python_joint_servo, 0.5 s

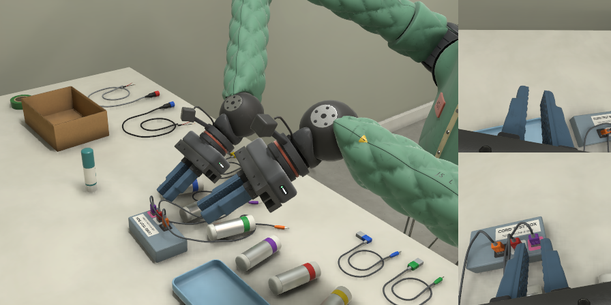R joints 118 5 -117 105 -133 45 95, 764 286 66, 66 45 -59, 57 -82 1, 16. L joints -26 94 40 133 48 -71 -112, 671 508 187, 82 25 -52, 29 -96 0, 16. Torso joints 484. Camera 632 1162 651, 2 -87 -49, -100 -3 2
right.servo_j([2.052, 0.089, -2.045, 1.825, -2.314, 0.779, 1.659])
right.gripper.move(0.016)
left.servo_j([-0.451, 1.640, 0.696, 2.321, 0.844, -1.245, -1.953])
left.gripper.move(0.016)
torso.move(0.484)

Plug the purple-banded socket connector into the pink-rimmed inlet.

right.servo_j([2.204, 0.160, -1.999, 1.928, -2.150, 0.787, 1.601])
left.servo_j([-0.451, 1.641, 0.696, 2.319, 0.845, -1.243, -1.953])
